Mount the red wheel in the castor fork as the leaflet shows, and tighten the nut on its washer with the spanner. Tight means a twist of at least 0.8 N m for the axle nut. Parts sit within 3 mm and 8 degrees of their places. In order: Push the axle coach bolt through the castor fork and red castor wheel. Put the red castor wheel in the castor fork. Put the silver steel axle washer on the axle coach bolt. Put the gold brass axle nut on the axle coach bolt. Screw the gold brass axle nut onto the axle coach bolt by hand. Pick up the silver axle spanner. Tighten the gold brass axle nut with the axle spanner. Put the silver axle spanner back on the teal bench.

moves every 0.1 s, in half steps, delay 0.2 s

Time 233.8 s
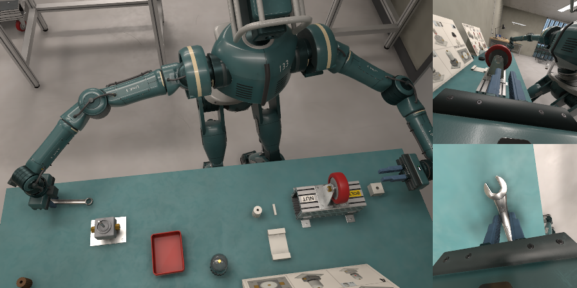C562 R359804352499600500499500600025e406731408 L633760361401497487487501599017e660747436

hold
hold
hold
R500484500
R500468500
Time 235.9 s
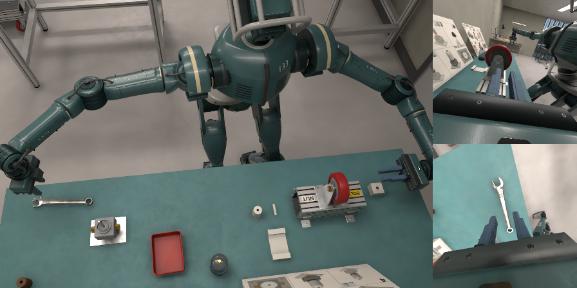C562 R359773354499600500499500600034e404725414 L633760361401497487487501599017e660747436

hold
hold
hold
hold
hold
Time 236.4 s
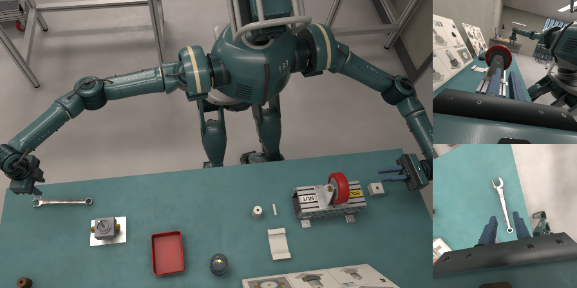C562 R359773354499600500499500600034e404725414 L633760361401497487487501599017e660747436

done
